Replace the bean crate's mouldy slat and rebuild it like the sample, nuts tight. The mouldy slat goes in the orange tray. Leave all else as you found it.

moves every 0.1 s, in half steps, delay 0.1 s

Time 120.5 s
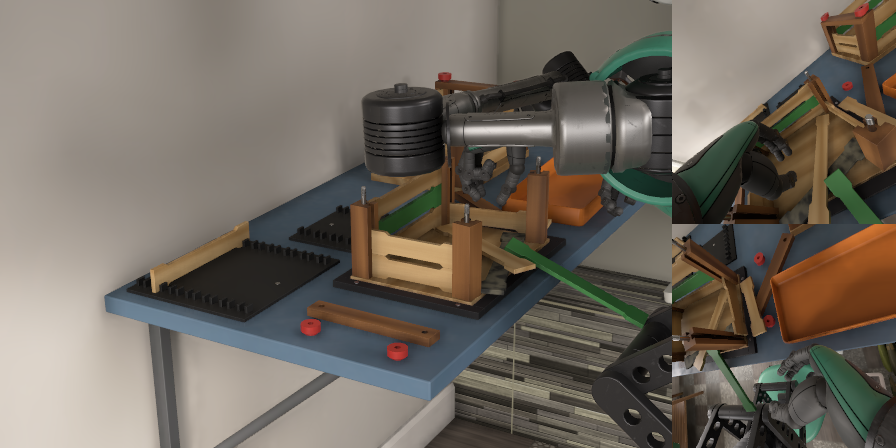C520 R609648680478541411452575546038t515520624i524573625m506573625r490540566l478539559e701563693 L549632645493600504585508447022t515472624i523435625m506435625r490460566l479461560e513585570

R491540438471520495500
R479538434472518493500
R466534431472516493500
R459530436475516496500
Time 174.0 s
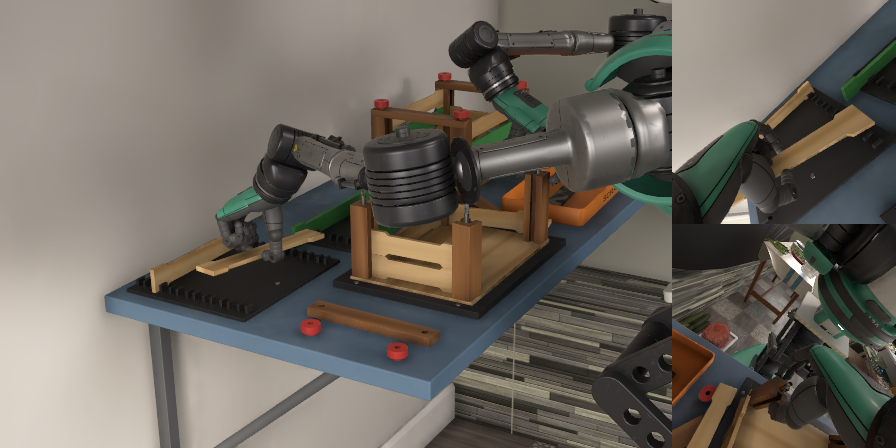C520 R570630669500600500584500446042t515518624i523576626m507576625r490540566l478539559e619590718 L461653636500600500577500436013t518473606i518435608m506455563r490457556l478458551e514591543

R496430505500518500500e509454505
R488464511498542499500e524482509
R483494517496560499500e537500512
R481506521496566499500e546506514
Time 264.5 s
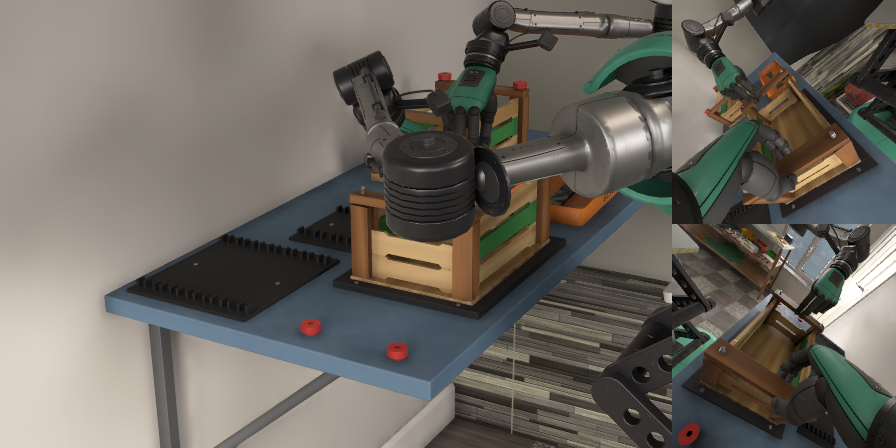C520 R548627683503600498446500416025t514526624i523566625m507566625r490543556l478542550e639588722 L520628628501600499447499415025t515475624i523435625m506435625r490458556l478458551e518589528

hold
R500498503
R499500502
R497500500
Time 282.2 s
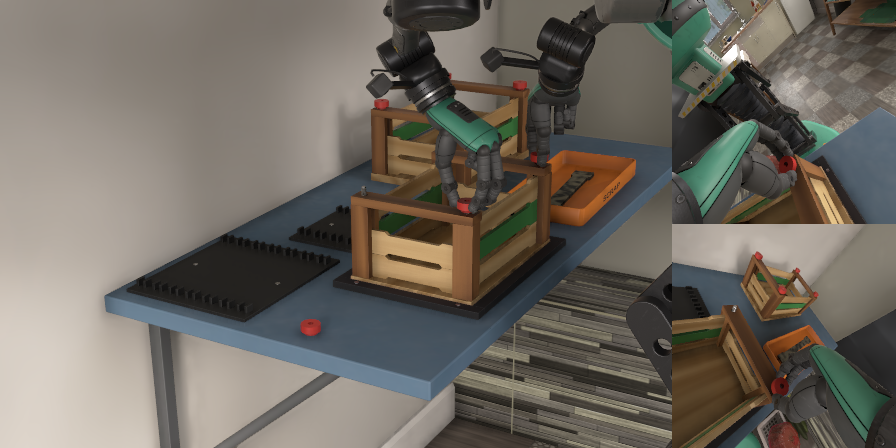C520 R571624668499600500504500600018t515531624i524565625m506563625r490543556l478541551e624563706 L537624615500600500416500554018t516471624i524439625m507437625r490457556l478458551e522541558

Rt499500500i500501500m500501500e495486503 L500500503t500501500i499500500m500501500
R497496503500492500500t500499500e494472508 L500500503500494500500i499499500m500499500
R499496502500480500500t500499500i500502500m500502500e500470510 L499500502500482500500t500501500i500498500m500498500
R500498503498452499500t500499500i500502500m500502500 L499500502500452500500t500502500i500498500m500498500
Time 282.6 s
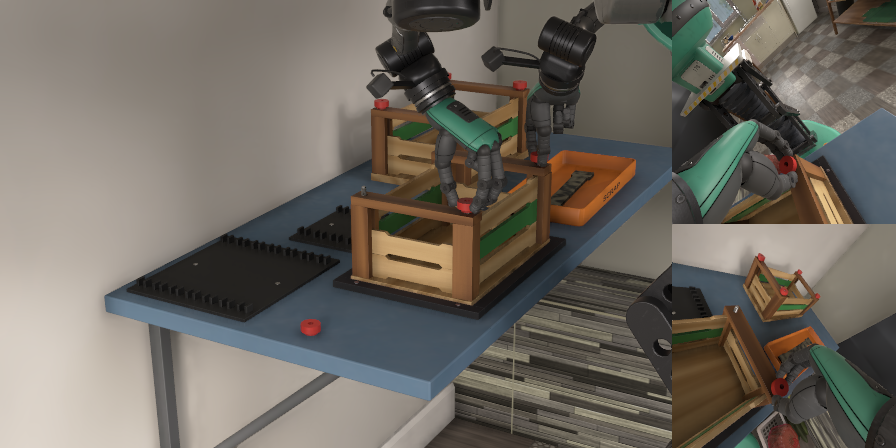C520 R571623668499600500500500600022t514529624i524567625m506564625r490543556l478541551e624561707 L537624615500600500414500551022t516473624i524437626m507435625r490457556l478458551e522541558

R500500503498418499500t500498500i500503500m500503500e547458530 L500500500501418498500t500503500i500497500m500497500e502502434
R500500500500396500500t500493500i500506500m500508500r500498503l501498502 L500500500501396498500t500506500i500491500m500493500r500501502l500500502
R501498498500388500500t500492500i500504500m500506500r500498506l500498505 L500498500500388500500i500491499m499493499r500502506l500501503e508494401
R504500498497386500500i500502500r500499505l501498505 L503500500500386500500m499496500r500502504l500501503
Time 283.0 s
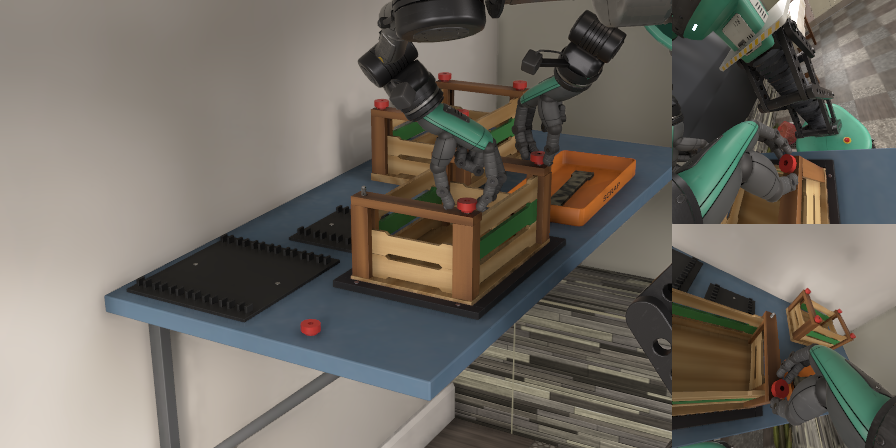C520 R570623669500600500443500582032t515524624i524571625m506570625r490541557l479540552e632552712 L536624615500600500400500493032t515477624i524430626m507429625r490457557l478458552e521542546

R503498500497386500500t500498500r500500503l500499503 L503498500502386501500i500499500r500502506l501502506e521488404
R503498500497392503500t500501500r500500502l500500502 L501498498503394500500r500501505
R501498498497402503500m501500500r500500502l500500502 L501498498503404500500r500501505e523476434
R500502500497410500500r500500502 L500502497500412500500r500500502
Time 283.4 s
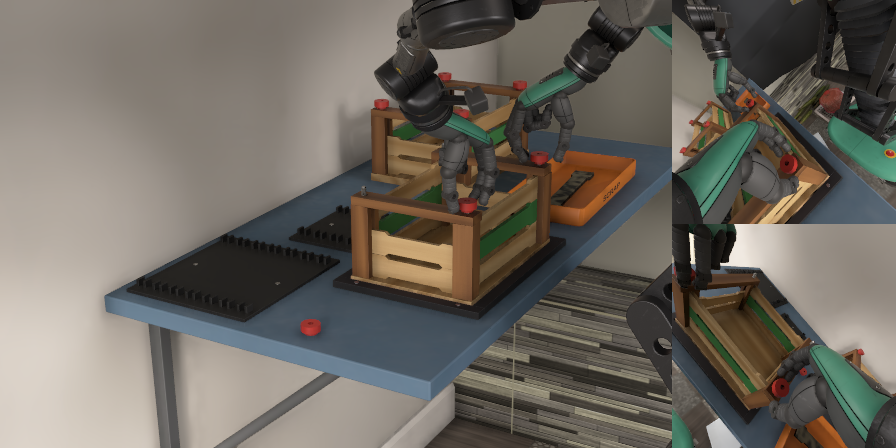C520 R571623669501600501402500517037t515521624i524572625m506572625r490541562l478539557e654544717 L537624615500600500435500424037t515479624i524427625m506427625r490460564l479461558e525539527

R499500502497422500500r500500502l501500502 L500500500500424500500r500500501l500500501
R497498503497434503500r500500502 L502498501500434500500r500500501e512492476
R499498502499440502500r500500502 L503498503500440500500e513520472
R499498502500442500500l500500501 L503498500502440501500
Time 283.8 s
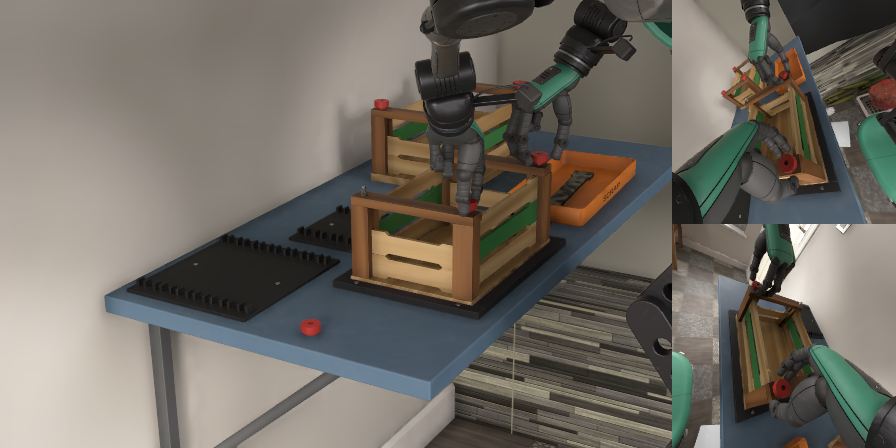C520 R571623669500600500407500464036t515521624i524572625m507572625r490541565l479539559e659539717 L537624616500600499482499402036t515479624i524428626m506427625r490460566l478461559e528535520

R499500502500444500500r500499501 L498500499502442501500
R499498502499444502500e487510500 L497498500502442501500e504516488
R500500500497444500500e493536502 L499500502502444501500e505532494
R503500500498438499500e489542501 L500500503502438501500
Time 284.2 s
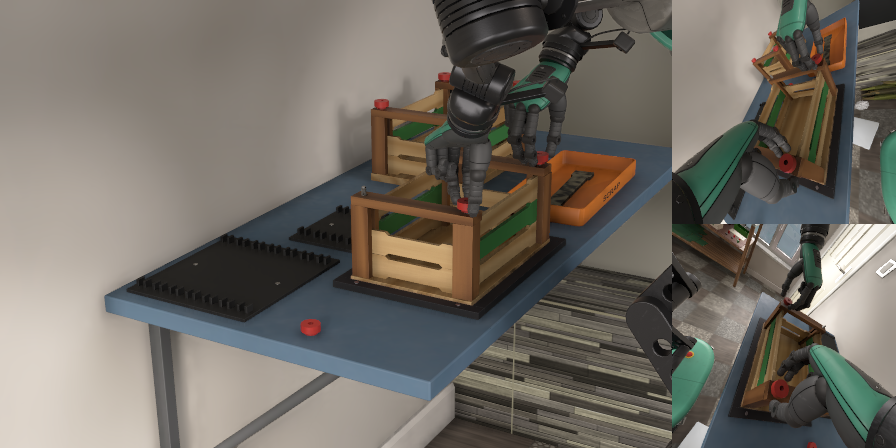C520 R570623669500600501428501430036t515521624i524572625m507572625r490540566l479539560e655535717 L537624615500600500523500403036t515479624i524428626m506427625r490460566l478461559e530541515

R503502500500418500500 L500502500500418500500
R500498500499396502500 L497498500503398500500
R498498499497386500500 L497500500503388500500e471540584
R498500499497386500500 L499500502500386500500
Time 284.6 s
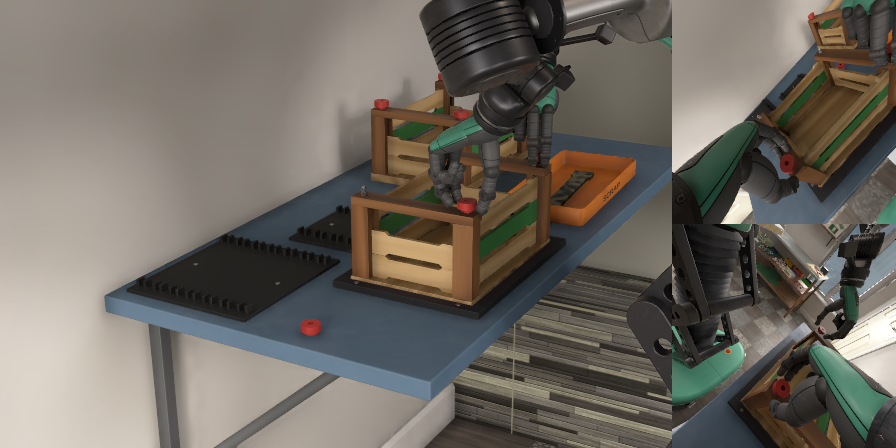C520 R571623669500600501484501401036t515521624i524572625m507572625r490540566l479539560e647543716 L537624615501600501576500435036t515479624i524428626m506427625r490460566l478461559e529549520

R500500500500386500500e402508475 L500500503500386500500
R500502500500386500500 L502500501498388499500e492552609
R499500502502388501500 L503500500498390499500e498542601
R500498500502400501500 L503498500497402500500e500516590
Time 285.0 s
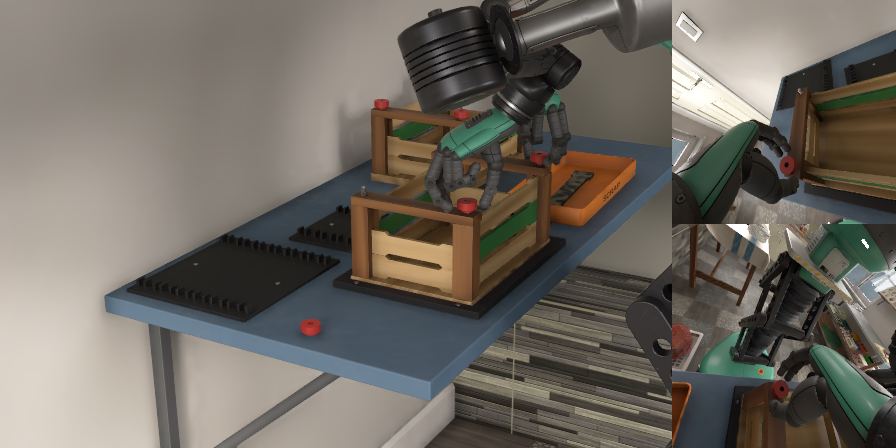C520 R571624669500600499561500421036t515521624i524572625m507572625r490540566l479539560e628545712 L537624615500600502599499510036t515479624i524428626m506427625r490460566l478461559e525559540

R502500501503440500500 L503500500496440499500
R500500503503478500500 L502498501497478500500
L503500500498496499500
Le497492503
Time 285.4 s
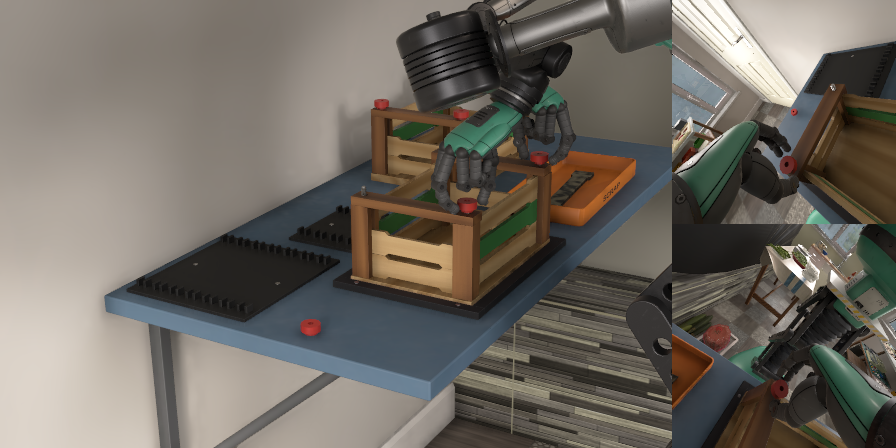C520 R571624669500600500585500448036t515521624i524572625m507572625r490540566l479539560e618545707 L537624615500600501589500546036t515479624i524428626m506427625r490460566l478461559e525562552

hold
hold
hold
Rt500501500m500499500 L500500500i500501500m500501500
Rt500506500i500494500m500494500 L500502500t500494500i500507500m500506500
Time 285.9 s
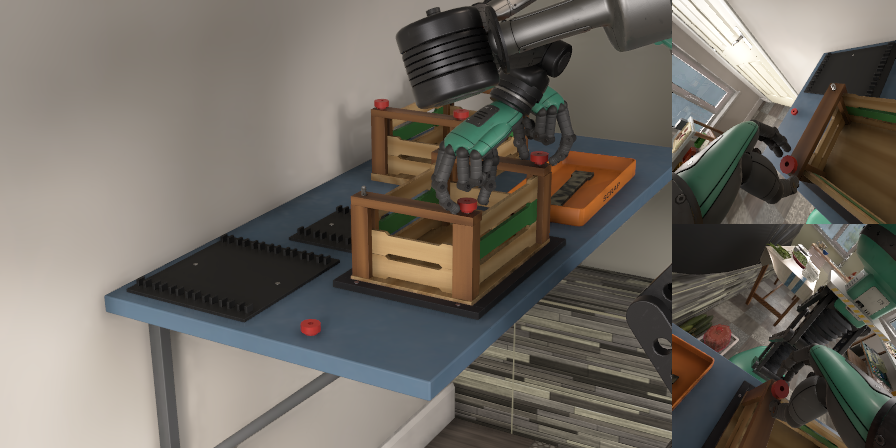C520 R571624669500600500585500448036t515521624i524572625m507572625r490540566l479539560e618545707 L537624615500600500589500546036t515479624i524428626m506427625r490460566l478461559e525561553

R497500500t500512500i500489500m500489500 L499504502t500488500i500512500m500512500
Rt500503500i500496500m500498500 Lt500496499i500502499m500502499
R500500500500504500500t500508498i500497499m499496498r500500499l500500499 L500502500500504500500t500489497i499505498m500505498r500500498l501500499
R500500500500528500500t501515495i499495498m499493497r500500497l501500497 L500500500500528500500t502481494i498507497m500507496r500500497l501500497
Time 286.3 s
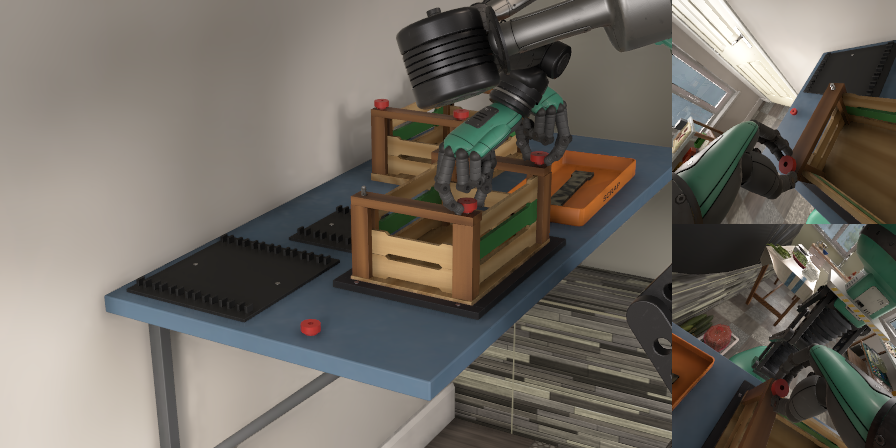C520 R570624669500600500585500448023t515527625i524565625m507566626r490540566l479539560e618545707 L537625616500600500589500545023t515473624i524435625m506434625r490460566l478461559e525561553

R500500500500556500500t502524492i498490497m499489496 L500500500500556500500t502477492i498511497m500511496
R501498498500582500500t502522493r500500497e557500528 L498498499502584501500t502478493m500509497r500500497e492458442
R501498498500602500500i499490497m500489496r500500497l501500497 L498498499500602503500m500509497r500500497l500500498
R501498498500612500500i499490497e590498532 L498498499499612502500l500500498
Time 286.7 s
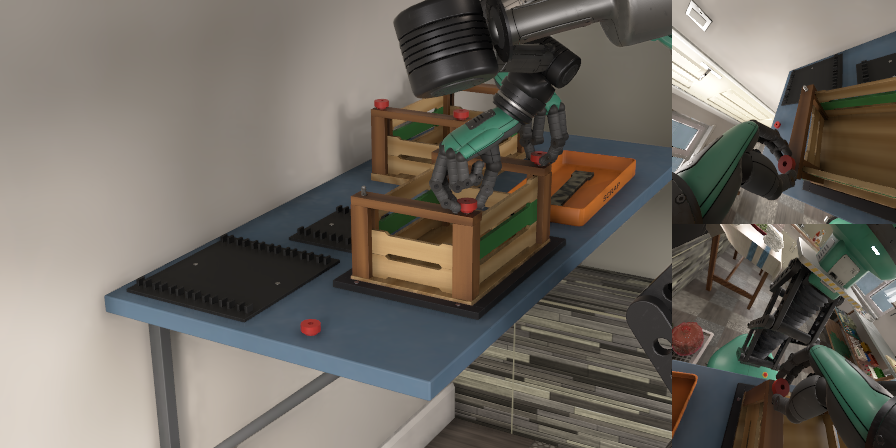C520 R570624669500600501554501416019t515531624i523564625m506565625r490540563l479539557e625545711 L537625616500600500600500502019t516470624i523437624m506436624r490460562l479461556e523556546

R501498498500614500500r500500497 L498498499500614500500r500500497l500500498
R500498500500612500500t502522492r500500497l500500498e596486521 L498498499500614500500t500478493r500500497l500499498e527454393
R500498500500610500500 L498498499502612501500
R500498500500598500500 L498498499502600501500r500499498l500499498
